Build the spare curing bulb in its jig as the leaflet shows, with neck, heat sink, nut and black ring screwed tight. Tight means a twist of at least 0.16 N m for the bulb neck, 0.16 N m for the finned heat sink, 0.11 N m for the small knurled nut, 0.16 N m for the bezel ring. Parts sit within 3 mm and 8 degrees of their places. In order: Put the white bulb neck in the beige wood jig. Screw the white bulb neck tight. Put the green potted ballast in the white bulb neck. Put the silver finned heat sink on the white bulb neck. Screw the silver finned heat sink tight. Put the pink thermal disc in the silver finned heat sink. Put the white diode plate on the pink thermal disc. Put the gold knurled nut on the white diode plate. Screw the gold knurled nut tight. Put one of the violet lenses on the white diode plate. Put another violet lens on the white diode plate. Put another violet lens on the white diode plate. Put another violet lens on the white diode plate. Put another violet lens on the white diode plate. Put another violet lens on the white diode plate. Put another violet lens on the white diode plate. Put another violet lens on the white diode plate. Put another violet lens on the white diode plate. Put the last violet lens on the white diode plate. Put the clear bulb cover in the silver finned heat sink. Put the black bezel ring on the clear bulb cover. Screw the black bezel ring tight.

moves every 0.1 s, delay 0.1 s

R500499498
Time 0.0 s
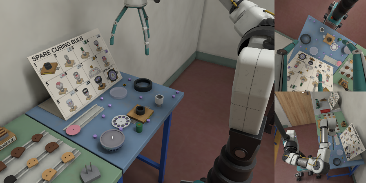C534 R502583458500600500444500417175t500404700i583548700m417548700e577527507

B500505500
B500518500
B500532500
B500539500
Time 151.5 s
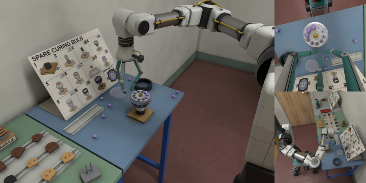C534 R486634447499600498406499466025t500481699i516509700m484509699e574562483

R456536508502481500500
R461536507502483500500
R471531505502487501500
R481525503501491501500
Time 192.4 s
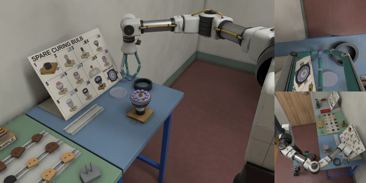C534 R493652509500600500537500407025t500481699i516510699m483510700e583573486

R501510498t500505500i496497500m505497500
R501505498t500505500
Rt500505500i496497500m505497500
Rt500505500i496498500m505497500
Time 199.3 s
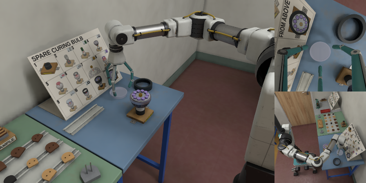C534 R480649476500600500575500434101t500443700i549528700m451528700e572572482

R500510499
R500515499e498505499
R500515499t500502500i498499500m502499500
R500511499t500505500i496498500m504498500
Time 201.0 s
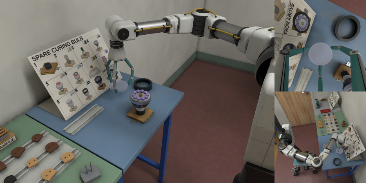C534 R483636471499600500579501438086t500452700i543525699m457525700e575567483

R528454459500488499500e514479506
R532463453500486499500e515485506
R535474448500484499500e514488505
R537482446500484499500
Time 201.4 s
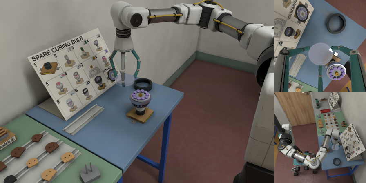C534 R493625458499600501587501450086t500452700i543525699m457525700e580561485

R537491446499484499500
R535498449499484499500
R528504459499487499500
R519507471499491499500
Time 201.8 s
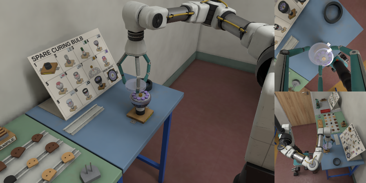C534 R505624439499600501595501469086t500452700i543525699m457525700e583560486

R510506484
hold
Rm503497500
hold
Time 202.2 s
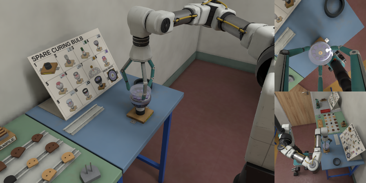C534 R507625436500600500596500471086t500452700i543525699m457525700e583561486

hold
R500501500498500500500
R500504501497500500500
R500507502497500500500
R500508502497500499500
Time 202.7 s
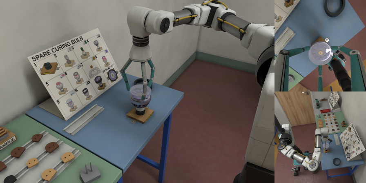C534 R507627437500600497596499471086t500452700i543525699m457525700e584562487

R500507500
R500505499
R500503498499500500500
R501501496
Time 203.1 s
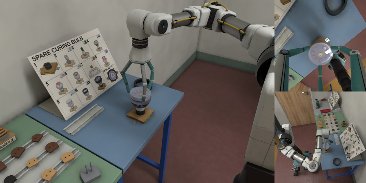C534 R507629437501600495596498471086t500452700i543525699m457525700e585564487

R501500496
R501499495
R501500495502500501500
R501500496504500501500
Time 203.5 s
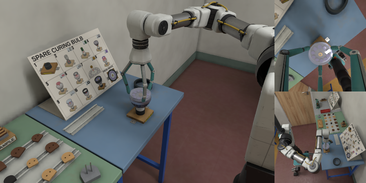C534 R507629436501600494596498471086t500452700i543525700m457525700e585564487

R501500496505500501500
R501500497505500501500t500502500i497499500m502499500
R500501499t500501500i499500500m501500500
Rt500499500i500501500m499500500
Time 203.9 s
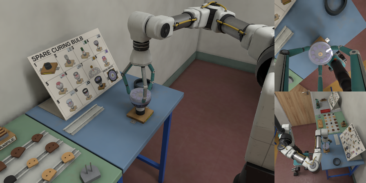C534 R507630436500600500596500471086t500452700i543525700m458525700e583564487

Ri501501500m499500500
Rt500498500i502501500m498501500
Rt500497500i503501500m498501500
Rt500494500i504502500m496502500
hold
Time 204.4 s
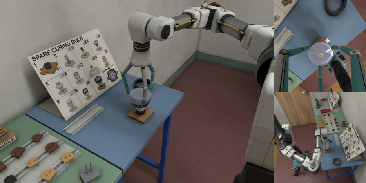C534 R507630436499600501596501471091t500449700i546527700m455526700e583564487

hold
R500489499e503492501
R501479501t500497500i502501500m497502500
R501472512500499500500t500493500i506503500m494504500
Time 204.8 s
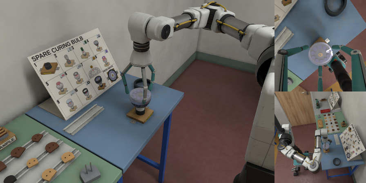C534 R507627436499600501596501471099t500444700i548528700m452528700e583562487

R502475525
R503485542500499500500
R504495553500498500500
R505506559500498500500
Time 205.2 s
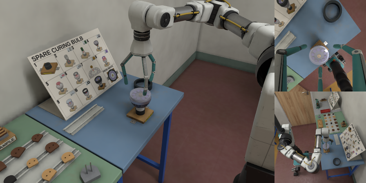C534 R508621446499600500596501472111t500438700i553531700m447531700e590560488

R505513560500498500500
R505519559501498500500e526509506
R504521557501498500500
R504525555501498500500
